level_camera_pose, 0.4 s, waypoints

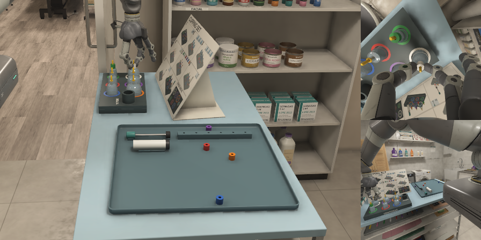R -170 612 1665, 1 100 2, 55 -2 84, 12, tips 0 -20 175, 30 95 176, 0 15 177, -30 94 177. Base. Camera 703, 1 46 89, 100 -3 0
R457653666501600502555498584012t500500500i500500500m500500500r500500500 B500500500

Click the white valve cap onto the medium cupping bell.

R457649666501600501555498584023t500493500i500504498m500508500r500504498
